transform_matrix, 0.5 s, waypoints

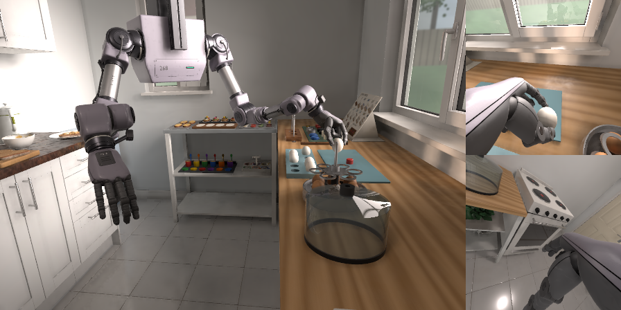R 592 -425 986, 0 0 -100, 100 0 0, 96, tips 15 -12 123, 26 105 124, 5 106 125, -16 106 122, -40 102 103. L 603 398 1003, 44 -23 -87, -26 -96 12, 22, tips 15 -20 125, 23 -71 126, 5 -45 63, -12 -43 56, -28 -40 51. Base. Camera 1246 -578 1276, -78 57 -27, 60 80 -4
right matrix: 0.000 1.000 0.000 0.592 1.000 0.000 -0.002 -0.425 -0.002 0.000 -1.000 0.986; gripper: 0.096; thumb: 0.015 -0.012 0.123; index: 0.026 0.105 0.124; middle: 0.005 0.106 0.125; ring: -0.016 0.106 0.122; little: -0.040 0.102 0.103
left matrix: 0.859 -0.257 0.442 0.603 -0.169 -0.958 -0.230 0.398 0.482 0.123 -0.867 1.003; gripper: 0.022; thumb: 0.015 -0.020 0.125; index: 0.023 -0.071 0.126; middle: 0.005 -0.045 0.063; ring: -0.012 -0.043 0.056; little: -0.028 -0.040 0.051
base: 0.000 0.000 0.000

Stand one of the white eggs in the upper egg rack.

right matrix: 0.000 1.000 0.000 0.592 1.000 0.000 -0.001 -0.424 -0.001 0.000 -1.000 0.986
left matrix: 0.781 -0.523 0.342 0.720 -0.404 -0.840 -0.363 0.306 0.477 0.145 -0.867 1.011; gripper: 0.007; thumb: 0.018 -0.036 0.122; index: 0.022 -0.055 0.122; little: -0.028 -0.041 0.051
